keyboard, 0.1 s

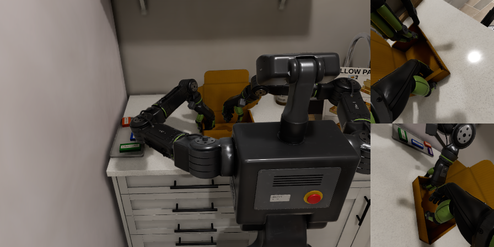R 170 722 1062, 5 100 5, -79 0 61, 29, tips 15 25 124, 21 68 125, 4 69 126, -13 69 122, -27 71 109. L 44 805 1115, -23 97 0, -97 -23 0, 4, tips 16 -42 122, 22 -62 125, 4 -62 123, -12 -61 121, -27 -63 109. Base. Camera 1744, -2 56 82, 100 4 0

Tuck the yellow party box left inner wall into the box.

R> a10 f3 s5 i1 e3 j1 L> x4
